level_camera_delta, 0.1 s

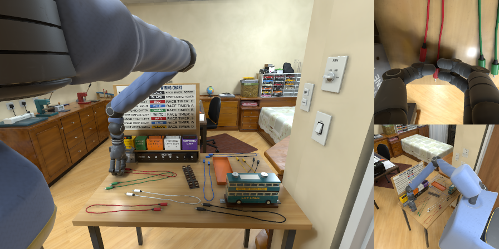R -385 548 839, -7 100 1, -7 0 -100, 3, tips 0 -14 159, 15 10 160, -15 13 160. Base. Camera 556, -1 31 95, 100 2 0

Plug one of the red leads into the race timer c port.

R505474501500504500497t500508495i500494497m500493496 B500500500
